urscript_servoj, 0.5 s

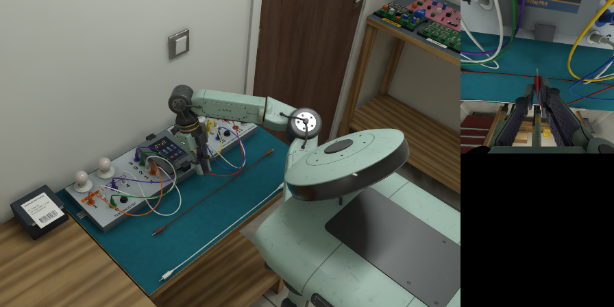R joints 60 116 -85 96 -53 108 34, 639 -71 960, -33 -3 -94, 11 -99 0, 12. Torso joints 584. Base. Camera -166 676 2112, 48 -52 -70, -70 -71 5
servoj([1.0455, 2.0284, -1.4778, 1.6829, -0.9212, 1.8844, 0.5857])
rq_move(231)
set_torso([0.584])
set_base([0.000, 0.000, 0.0000])

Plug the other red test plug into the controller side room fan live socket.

servoj([0.9734, 1.9885, -1.5617, 1.5810, -0.9478, 1.8587, 0.6363])
rq_move(234)
